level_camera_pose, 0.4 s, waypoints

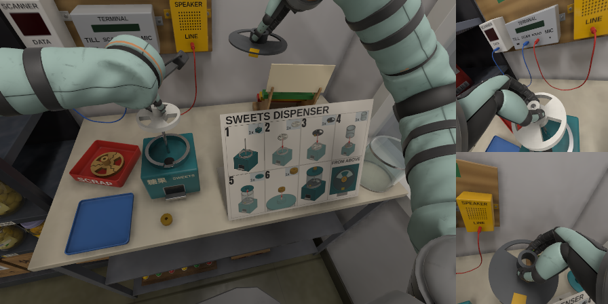R 70 149 451, -48 84 24, 44 0 90, 29, tips 12 16 104, 18 58 105, 3 59 105. L -151 292 385, 25 90 37, 81 1 -58, 12, tips 14 -27 104, 17 -51 105, 3 -53 105. Base. Head -19 42. Camera 568, 3 75 66, 100 -4 0
R518537363452584524544500590029t500500500i500500500m500500500 L462573346525590537581501442012t500500500i500500500m500500500 B500500500 E500500

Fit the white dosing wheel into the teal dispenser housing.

R518537363452584524544500590014t502515497i499491498m500494498 L462588346527590535578501437000t502481493i500511496m501508496 E501500
